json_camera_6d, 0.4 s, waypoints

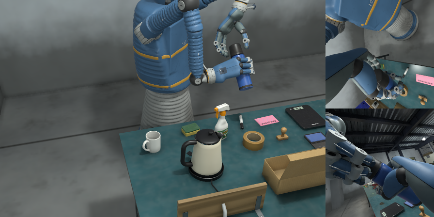R 486 -245 2060, 80 -6 60, 57 -26 -78, 3, tips 27 59 195, 37 98 197, 8 79 194, -21 89 192. L 417 -338 2040, 22 96 -17, 81 -28 -51, 98, tips 27 -13 198, 37 -137 200, 7 -137 200, -22 -138 194. Camera 1288, -2 -83 -56
{"right": {"position": [0.486, -0.245, 2.060], "rotation": [-0.199, -0.965, 0.170, 0.572, -0.255, -0.780], "gripper": 0.003, "thumb": [0.027, 0.059, 0.195], "index": [0.037, 0.098, 0.197], "middle": [0.008, 0.079, 0.194], "ring": [-0.021, 0.089, 0.192]}, "left": {"position": [0.417, -0.338, 2.040], "rotation": [0.538, 0.023, 0.843, 0.813, -0.280, -0.511], "gripper": 0.098, "thumb": [0.027, -0.013, 0.198], "index": [0.037, -0.137, 0.200], "middle": [0.007, -0.137, 0.200], "ring": [-0.022, -0.138, 0.194]}}

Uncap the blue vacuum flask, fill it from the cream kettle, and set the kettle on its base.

{"right": {"position": [0.486, -0.246, 2.060], "rotation": [-0.202, -0.964, 0.171, 0.569, -0.258, -0.781], "gripper": 0.000, "thumb": [0.029, 0.079, 0.189], "index": [0.037, 0.089, 0.195], "middle": [0.008, 0.079, 0.194], "ring": [-0.021, 0.086, 0.191]}, "left": {"position": [0.417, -0.338, 2.040], "rotation": [0.535, 0.020, 0.845, 0.814, -0.281, -0.509], "gripper": 0.085, "thumb": [0.027, -0.018, 0.198], "index": [0.037, -0.128, 0.200], "middle": [0.007, -0.128, 0.200], "ring": [-0.022, -0.129, 0.194]}}
